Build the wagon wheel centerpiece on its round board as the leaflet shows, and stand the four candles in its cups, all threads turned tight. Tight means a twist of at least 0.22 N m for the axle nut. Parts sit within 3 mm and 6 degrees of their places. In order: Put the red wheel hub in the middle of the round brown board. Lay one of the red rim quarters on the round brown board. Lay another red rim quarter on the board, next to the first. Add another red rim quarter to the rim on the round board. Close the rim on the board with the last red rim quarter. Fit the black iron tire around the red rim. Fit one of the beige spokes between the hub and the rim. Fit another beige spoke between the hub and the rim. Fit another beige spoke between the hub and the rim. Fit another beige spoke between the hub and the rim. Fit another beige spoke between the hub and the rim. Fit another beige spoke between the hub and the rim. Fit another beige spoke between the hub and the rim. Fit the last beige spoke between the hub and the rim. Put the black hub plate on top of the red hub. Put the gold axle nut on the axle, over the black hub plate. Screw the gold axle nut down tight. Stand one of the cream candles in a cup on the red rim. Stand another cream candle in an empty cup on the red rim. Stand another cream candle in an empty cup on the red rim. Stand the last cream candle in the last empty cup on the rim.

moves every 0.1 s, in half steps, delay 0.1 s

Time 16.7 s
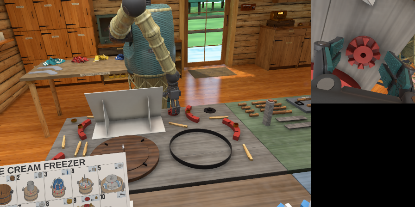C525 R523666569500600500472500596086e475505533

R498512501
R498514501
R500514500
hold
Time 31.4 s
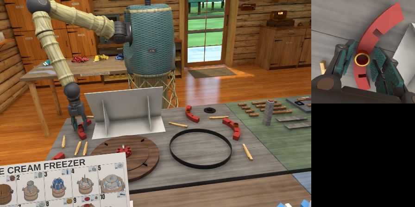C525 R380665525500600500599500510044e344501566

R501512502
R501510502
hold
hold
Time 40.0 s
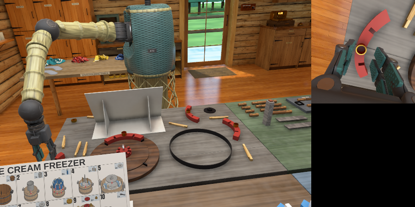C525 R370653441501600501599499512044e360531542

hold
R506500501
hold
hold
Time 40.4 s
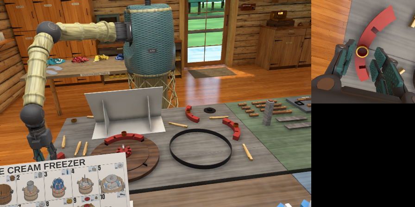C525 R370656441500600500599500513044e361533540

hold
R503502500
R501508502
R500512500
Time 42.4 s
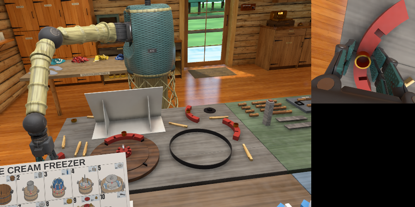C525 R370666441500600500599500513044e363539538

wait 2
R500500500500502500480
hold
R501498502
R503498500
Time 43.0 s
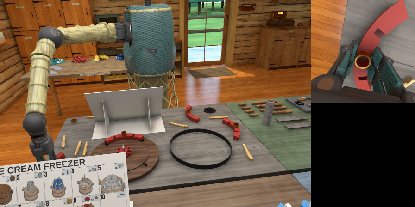C525 R370666441500600500599500512030e363539538

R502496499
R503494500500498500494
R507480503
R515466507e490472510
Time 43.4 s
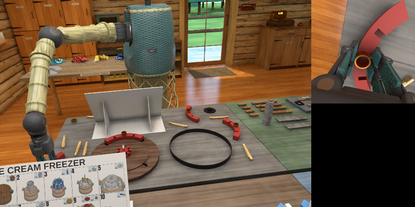C525 R370666440500600500599500512030e363539538

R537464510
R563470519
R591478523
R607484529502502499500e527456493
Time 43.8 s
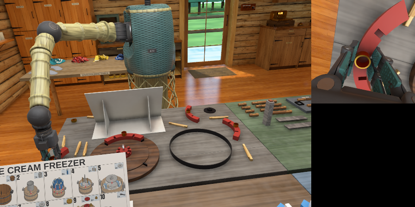C525 R378659443500600499599500512030e363531539

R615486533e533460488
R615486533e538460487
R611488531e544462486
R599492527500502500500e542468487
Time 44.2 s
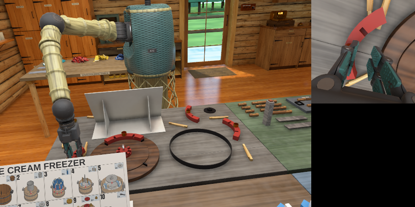C525 R402655449500600499599500512025e371522537

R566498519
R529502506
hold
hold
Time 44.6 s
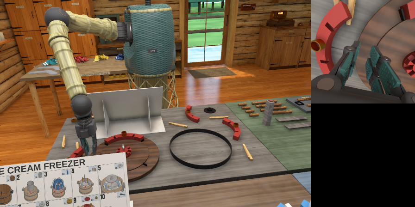C525 R417654453499600499599501511024e378517534

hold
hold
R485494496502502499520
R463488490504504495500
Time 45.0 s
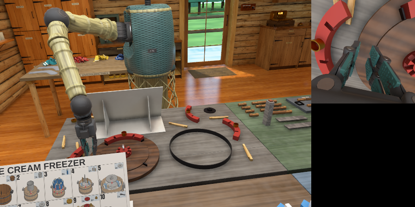C525 R417654453500600499599500511024e378518534

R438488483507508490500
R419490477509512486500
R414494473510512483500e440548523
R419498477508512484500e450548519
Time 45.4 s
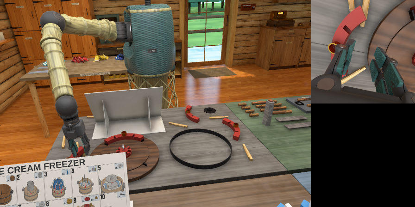C525 R404651449507600504600493505044e369522538

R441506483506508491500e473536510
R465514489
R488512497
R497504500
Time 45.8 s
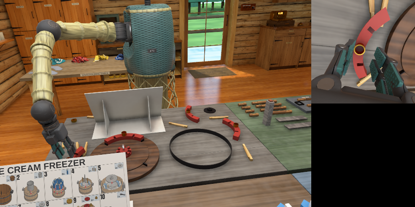C525 R390652445515598509599485498044e362532540

hold
hold
hold
R503504500
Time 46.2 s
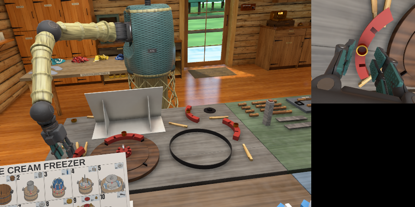C525 R390653445515599508599485498044e362532540

R504508502
R502512503
R501514502
R503512500499502498500
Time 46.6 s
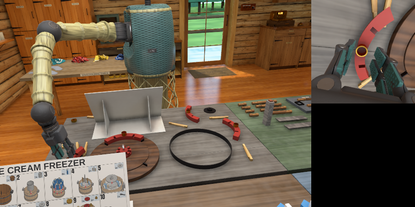C525 R390654445515599508599485498044e363532540

R503512500
R501512502500500500500
R502510503
R504510502
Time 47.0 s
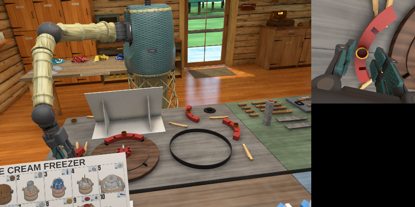C525 R390657446516598508599485498044e363534539

R501512502
R501512502
R501512502
R504512502
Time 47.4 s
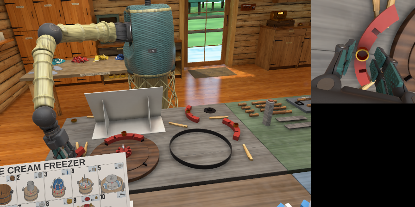C525 R390659446515598508599485498044e363535539

R504512502
R502512503
R501512502
R503512500
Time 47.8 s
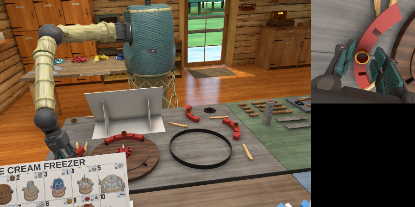C525 R391661446515598508599485498044e364537538

R503512500
R503512500
R501510502
R501506502
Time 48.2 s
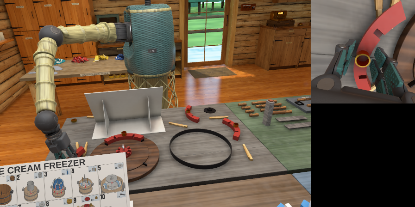C525 R391664446515598508599485498044e364538538

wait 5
R501500502
hold
hold
hold
R501500502500500500480
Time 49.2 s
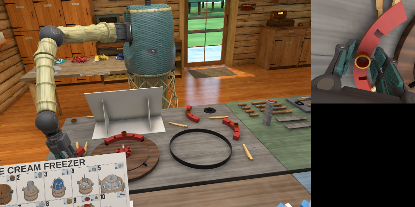C525 R391665446515598508599485498044e364538538

hold
R501498502
R502498499
R502498499
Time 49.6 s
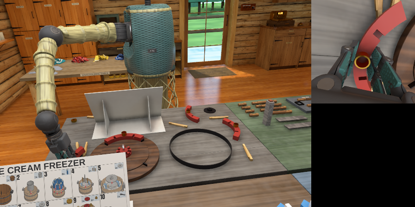C525 R391665447515598508599485498030e364538538

R503494500500500500494
R508476504
R519458506498498501500e493464510
R545458512496494508500e506450505
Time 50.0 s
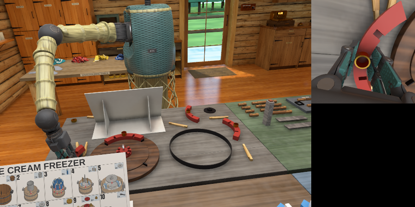C525 R392661447515599508599485498030e364536538

R571468520494490512500
R596476527490486517500
R605480530488484518500
R588490526492490513500e559450482
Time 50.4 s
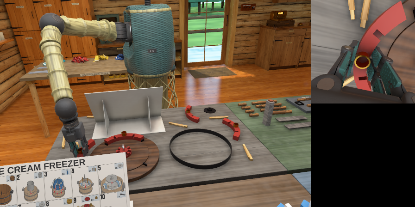C525 R409654451505600502600495507030e370523537

R564502520497494507500e539478486
R533510511
R512512503
hold
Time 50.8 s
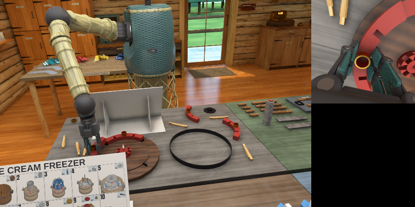C525 R420655455500600500599500511030e380516534

hold
hold
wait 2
R500502500
R500504500500502500500
